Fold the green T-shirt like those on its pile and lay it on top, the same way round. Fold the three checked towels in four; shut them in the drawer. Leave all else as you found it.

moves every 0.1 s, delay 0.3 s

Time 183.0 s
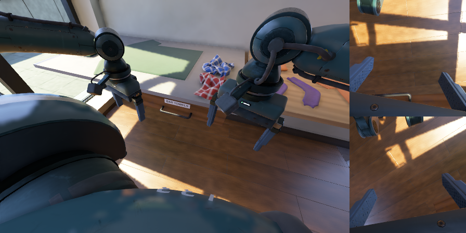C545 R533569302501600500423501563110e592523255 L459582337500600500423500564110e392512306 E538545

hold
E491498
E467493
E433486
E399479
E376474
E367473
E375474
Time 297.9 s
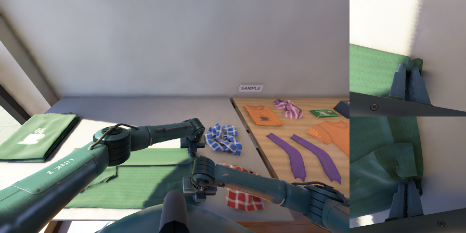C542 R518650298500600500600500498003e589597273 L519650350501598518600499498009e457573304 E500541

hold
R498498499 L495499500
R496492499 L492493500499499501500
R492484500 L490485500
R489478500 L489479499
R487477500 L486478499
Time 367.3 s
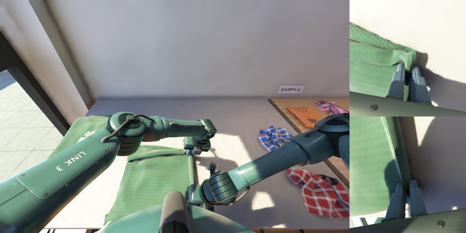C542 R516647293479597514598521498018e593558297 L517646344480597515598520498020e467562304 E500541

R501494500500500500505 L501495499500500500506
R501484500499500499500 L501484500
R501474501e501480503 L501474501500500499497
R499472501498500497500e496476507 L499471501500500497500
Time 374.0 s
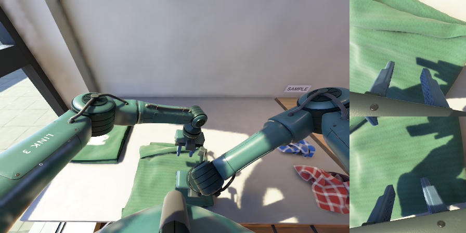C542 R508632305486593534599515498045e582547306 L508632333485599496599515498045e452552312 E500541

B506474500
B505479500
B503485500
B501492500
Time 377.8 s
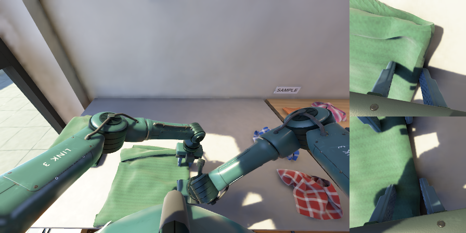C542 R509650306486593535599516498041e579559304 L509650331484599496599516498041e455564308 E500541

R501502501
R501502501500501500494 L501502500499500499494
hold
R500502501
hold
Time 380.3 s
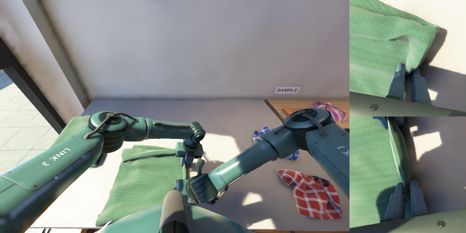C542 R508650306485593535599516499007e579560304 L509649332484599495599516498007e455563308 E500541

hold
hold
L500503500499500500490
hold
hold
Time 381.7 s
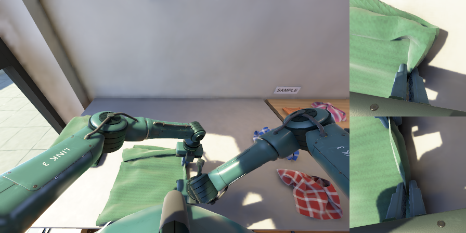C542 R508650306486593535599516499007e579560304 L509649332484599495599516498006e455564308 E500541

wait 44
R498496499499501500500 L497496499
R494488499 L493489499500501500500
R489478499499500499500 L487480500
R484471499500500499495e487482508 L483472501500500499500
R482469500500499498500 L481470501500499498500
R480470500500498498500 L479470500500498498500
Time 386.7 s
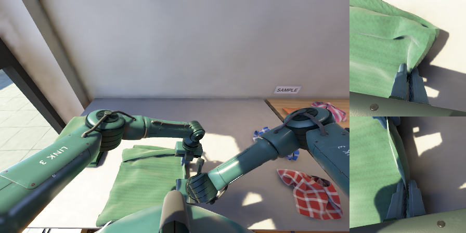C542 R507648306486593534599516497006e578559304 L508647331484599495599516498006e453562309 E500541

R479471501500498498500 L478471500500498499500
R478471501500498498500 L477471501500498499500e472479502
R479472501500498498500 L477471501500498499500e472479500
R479472501500498498500 L476471500500498498500e472480499
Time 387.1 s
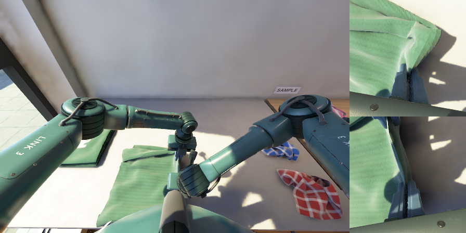C542 R499634306487593534599514499004e570550308 L499634331487599495599513499006e438552312 E500541

R479472501500498498500e481480504 L477471500500498498500
R479472501500498498500 L478471500499497498500
R479471501500497499500 L478470501499497499500
R479471502500496499500 L477471500500496499500
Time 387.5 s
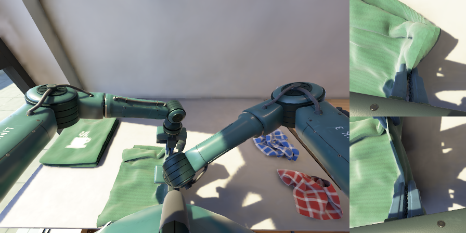C542 R490622306489594533599511502004e562542310 L489622332489599495599511502006e425543312 E500541

R478471503501496498500 L477471501500496498500
R478471502501496498500 L477471501500496498500
R478471502500496498500 L477471501500496499500
R480471503500496498500 L478471501500496499500e479484489
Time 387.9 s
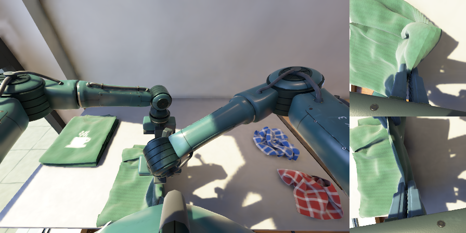C542 R482611307490594533599509506004e557537311 L481610332492600495599509506006e417538310 E500541

R482471503501496498500 L479471501500496498500e479485488
R484470503501496499500 L479470502500496498500e481486488
R487470503500495499500 L480470501500496498500
R490470503500495498500 L482470501500495498500
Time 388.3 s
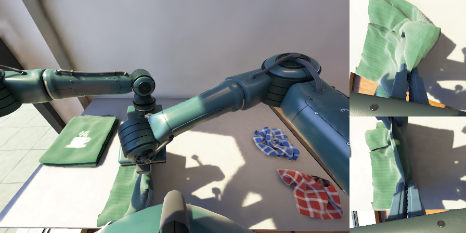C542 R473598307491594532599506511004e550530310 L471598333494600495599506512006e406533305 E500541

R493469504501492497500 L483468501500492498500
R495467505502489497500 L482466502501489497500
R496465506502488496500 L483465502502488496500
R496464506502488496500 L483464501502487496500e485486484
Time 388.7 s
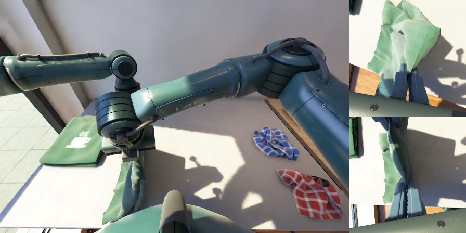C542 R468586309491594532598504518004e546524309 L463586333498600495598503518006e398528300 E500541

R497464506502487496500 L484464501501487496500e488485485
R498466507502487496500 L486466502501487496500
R498470509502487496500 L489470502501487496500
R498474509502488496500 L491474502502488496500
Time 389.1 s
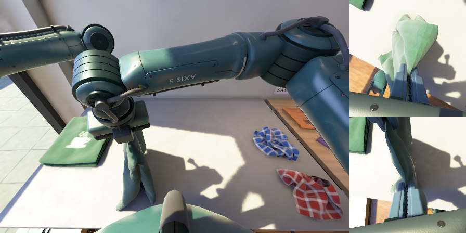C542 R465570311490594533593497536004e546516306 L455570334505600498593496537006e390521292 E500541

R499479510503488496500 L493479503502488496500
R500484509503487497500 L496484504502487497500
R502487511504487497500 L497486505503487497500
R504488513504488497500 L498487505504487497500
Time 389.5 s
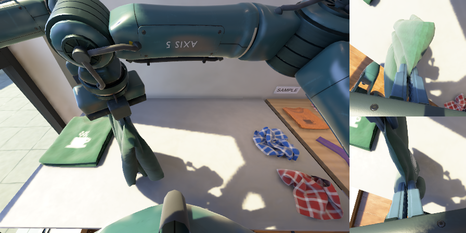C542 R465557314490594533585491553004e546511304 L450557335511599501585490552006e386519288 E500541

R505488514504488497500 L498488505504487497500
R505488514503487498500 L498489506503487498500
R506489515503487498500 L498490508503487498500
R507491517504487497500 L499490509503488497500e499494496
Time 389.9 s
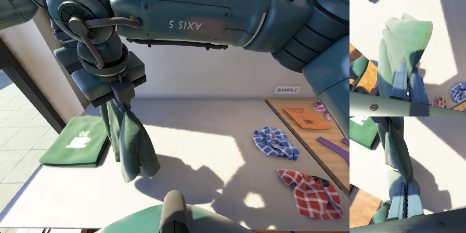C542 R465552318488593535575485565004e547510304 L449552337514599507574485565005e385518287 E500541

R507492518504488497500 L498491508504488497500
R507493519504488497500 L498492508504487497500
R507494520504487498500 L499494510503487497500
R507495521504487498500 L499495511503487497500
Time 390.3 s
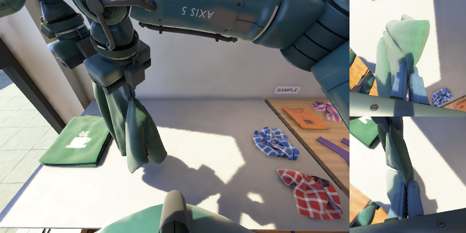C542 R468548325485592537561479577004e551510304 L449548340516598514561479577005e385516285 E500541

R507497522503487497500 L500496511503487498500
R505498522504488497500 L499497512504487498500
R504499525505488498500 L499498515505488498500
R504499528507488498500 L499499517506488498500
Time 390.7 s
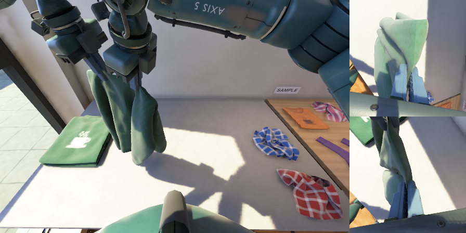C542 R471545333481590539545473585004e556511305 L448545344517596522545472585005e384515285 E500541

R504499531507489499500 L500499521507488498500
R503499534507489499500 L500499524507489499500e506496504
R503500537507489499500 L501499527507489499500e509494506
R503500538507489499500 L501499529507488499500
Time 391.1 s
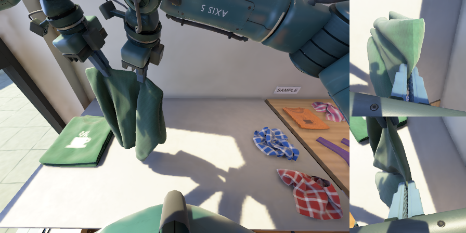C542 R473545345477588542526464590004e559514306 L448544351515593533526464590005e386515286 E500541

R503499536507490499500 L500499527507489499500
R501499532506491499500 L500499524506491499500
R501499524505493499500 L500499518504493499500
R501499517503495499500 L500499513503495499500
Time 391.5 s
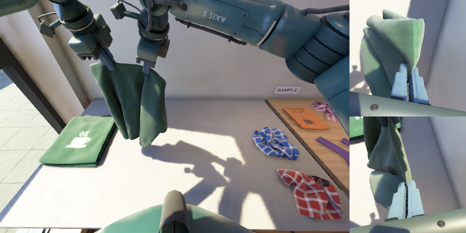C542 R475544359471585545513457589004e559517307 L449544361511590543513456589005e389513288 E500541

R501499509 L501499507
R500499503501499500500 L500500502501499500500
hold
R500500499
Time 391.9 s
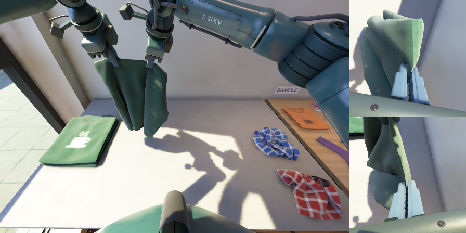C542 R475544370468582547503451587004e557519308 L449544369507587549503450587005e392513291 E500541

hold
hold
hold
hold
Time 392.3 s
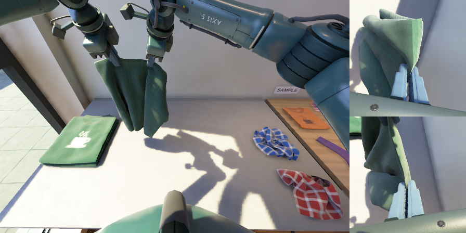C542 R475544370467582547502450587004e557520308 L449544370507586550502450586005e392513291 E500541

hold
hold
hold
hold
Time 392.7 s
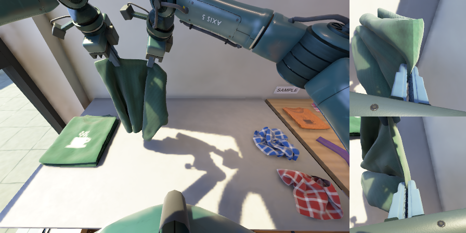C542 R475544370467582547502451587004e557520308 L449544370507586550502450586005e392513291 E500541

hold
hold
hold
hold
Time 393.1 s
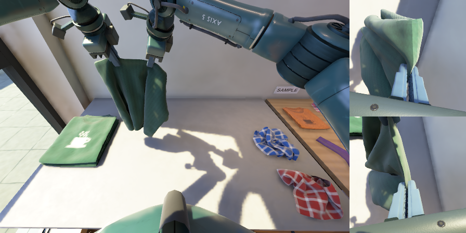C542 R475544370467582547502451587004e557520308 L449544370507586550502450586005e392513291 E500541

hold
hold
hold
hold
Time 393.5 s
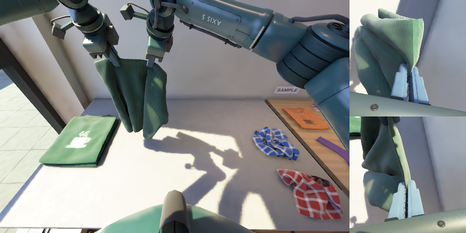C542 R475544370467582547502451587004e557520308 L449544370507586550502450586005e392513291 E500541

hold
hold
hold
hold
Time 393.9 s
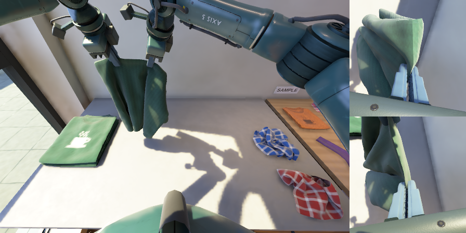C542 R475544370467582547502451587004e557520308 L449544370507586550502450586005e392513291 E500541

hold
hold
hold
hold
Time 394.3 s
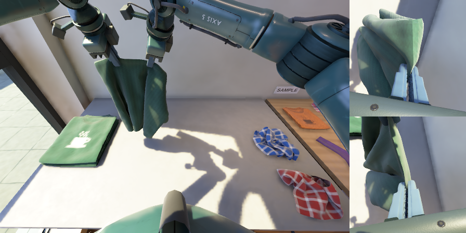C542 R475544370467582547502451587004e557520308 L449544370507586550502450586005e392513291 E500541

hold
hold
hold
hold
